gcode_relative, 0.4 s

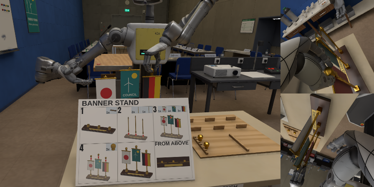R 406 -427 293, 23 91 33, -10 36 -93, 104, tips 9 -10 133, 25 112 135, 7 113 135, -11 113 131. L 468 -68 314, 0 0 -100, -24 97 0, 19, tips 16 -32 134, 25 -67 135, 7 -68 136, -12 -65 131. Base. Camera 1481 -293 509, -94 15 -31, 15 99 2

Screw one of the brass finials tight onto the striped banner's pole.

T1 G91 G1 X0.1 Y0.4 Z0.1
T2 G91 G1 X2.2 Y-0.5 Z-0.3 A-0.1 B-0.2 C-46.1 S0.4
T2 M100 (thumb) 2.6 -20.3 -9.1
T2 M100 (index) -1.2 11.8 -4.4
T2 M100 (middle) -1.0 7.0 -3.1
